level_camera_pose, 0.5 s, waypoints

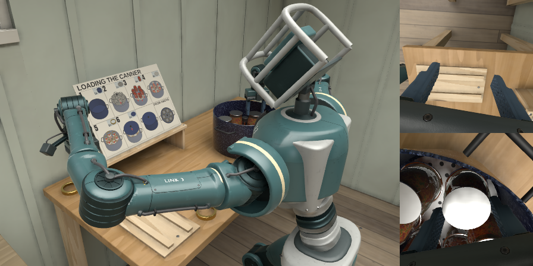R 284 618 1465, 0 100 0, 98 0 18, 65. L -303 505 712, 0 100 0, -65 0 76, 74. Base. Camera 765, 0 45 89, 100 -1 0
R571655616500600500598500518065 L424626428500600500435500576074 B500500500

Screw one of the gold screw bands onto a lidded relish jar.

R571651616501600500598500520080 B500499500
